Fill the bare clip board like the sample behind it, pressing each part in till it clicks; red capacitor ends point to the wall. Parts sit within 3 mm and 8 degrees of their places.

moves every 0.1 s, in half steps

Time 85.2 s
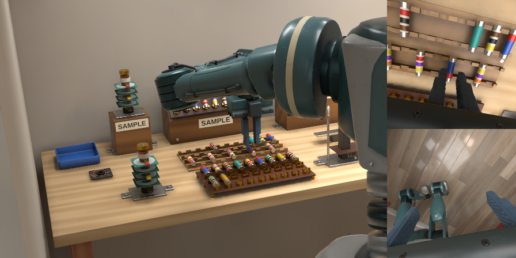C520 R686593525500600501587500451110e703537451 L523655641500600500596500527017e482596579

hold
L502500500
L500502500
L498512502
L496522502500498500500
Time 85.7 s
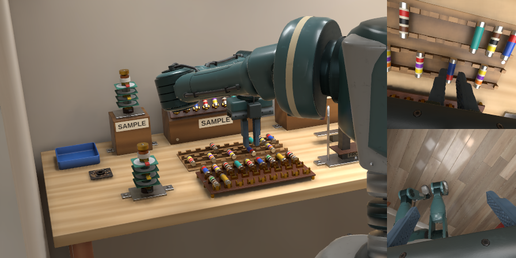C520 R686593525500600501587500451110e703537451 L522657641500600500596500527017e482596579

L498528500
L498526500
L500518500
L500510500500500500483
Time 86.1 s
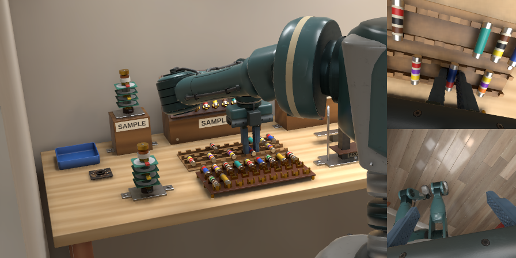C520 R686593525500600501587500451110e703537451 L522661641500600500596500528017e482598579

hold
hold
hold
L500498500
L500482500
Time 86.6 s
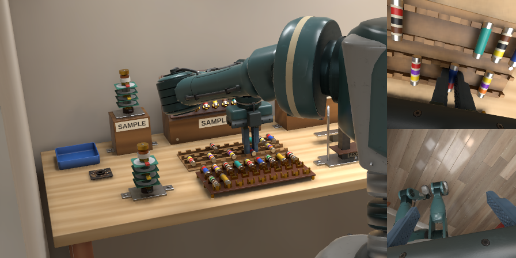C520 R686593525500600501587500451110e703537451 L522661641500600500596500528011e482598579

L500464498500498500500
L499458492500486500500
L496464485500470500500
L491476471500442500500
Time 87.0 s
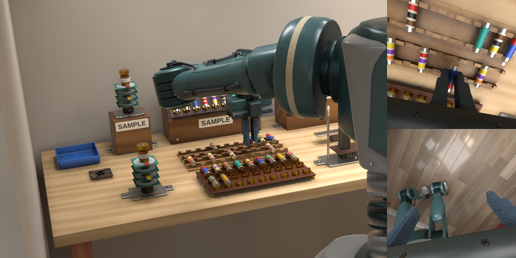C520 R686593525500600501587500451110e703537451 L522654640500600500592500538011e480593578

L488486459500418500500
L488492448498402500500
L486498444498392500500
L484500444498388500500e492386483
